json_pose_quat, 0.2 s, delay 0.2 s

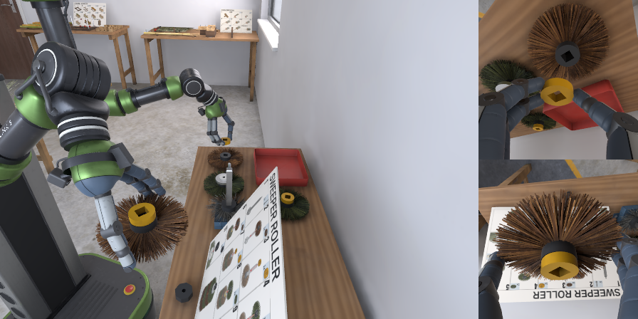R 561 -140 273, 35 13 -93, -34 94 0, 126, tips 0 -76 145, 12 75 146, -12 75 146. L 468 450 104, 35 -14 -93, 35 94 0, 32, tips 0 25 145, 12 -25 146, -12 -24 146. Base. Camera 802 -397 601, -26 80 -54, 94 33 3
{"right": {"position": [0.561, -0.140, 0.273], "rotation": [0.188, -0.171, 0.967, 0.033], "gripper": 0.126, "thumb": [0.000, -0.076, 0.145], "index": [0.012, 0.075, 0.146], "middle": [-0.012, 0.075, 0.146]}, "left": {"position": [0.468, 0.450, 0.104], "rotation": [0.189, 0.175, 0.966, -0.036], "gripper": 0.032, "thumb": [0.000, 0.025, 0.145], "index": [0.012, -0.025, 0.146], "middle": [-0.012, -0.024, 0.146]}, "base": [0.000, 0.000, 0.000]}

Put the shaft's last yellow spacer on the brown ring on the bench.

{"right": {"gripper": 0.119, "thumb": [0.000, -0.057, 0.151], "index": [0.012, 0.062, 0.150], "middle": [-0.012, 0.058, 0.151]}, "left": {"position": [0.461, 0.465, 0.085], "rotation": [0.188, 0.174, 0.966, -0.033], "gripper": 0.018, "thumb": [0.000, 0.014, 0.142], "index": [0.012, -0.017, 0.144], "middle": [-0.012, -0.016, 0.144]}}
